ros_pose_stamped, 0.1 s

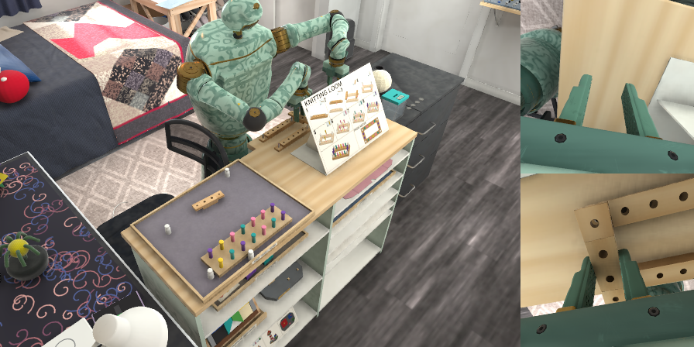R 374 107 49, 5 1 -100, 2 -100 -1, 27. L 373 329 101, 0 0 -100, 100 0 0, 36. Base. Camera 1341 -1010 1050, -55 50 -67, 68 73 -2
right_pose: {position: {x: 0.3737, y: 0.1066, z: 0.0486}, orientation: {x: -1.000, y: -0.010, z: -0.027, w: 0.004}}
right_gripper: {position: 0.0270}
left_pose: {position: {x: 0.3726, y: 0.3287, z: 0.1006}, orientation: {x: -0.706, y: -0.709, z: 0.000, w: 0.003}}
left_gripper: {position: 0.0360}
base: {forward: 0.0000, left: 0.0000, turn_left: 0.000}

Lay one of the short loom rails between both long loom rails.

right_pose: {position: {x: 0.3733, y: 0.1061, z: 0.0435}, orientation: {x: -0.999, y: -0.015, z: -0.033, w: 0.004}}
right_gripper: {position: 0.0163}
base: {forward: 0.0002, left: -0.0002, turn_left: 0.000}
